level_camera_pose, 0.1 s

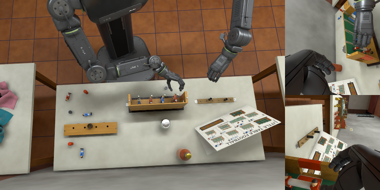R 177 1124 279, 18 63 -76, 98 -14 12, 35, tips 13 17 104, 17 63 105, 3 65 105, -10 63 103, -23 65 92. L 341 957 312, 21 94 -27, 79 0 61, 50, tips 12 -8 104, 17 -71 105, 4 -71 105, -10 -71 102, -23 -73 92. Base. Camera 1946, 0 98 21, 100 0 0
R544781320518563424598486512035t500500500i500500500m500500500r500500500l500500500 L585739328521594473579500561050t500500500i500500500m500500500r500500500l500500500 B500500500

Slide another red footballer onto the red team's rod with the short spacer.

R544783317518563424598486512028t500507499i500496500m500497500l500499500 L585739328521594473579500561051l500501500
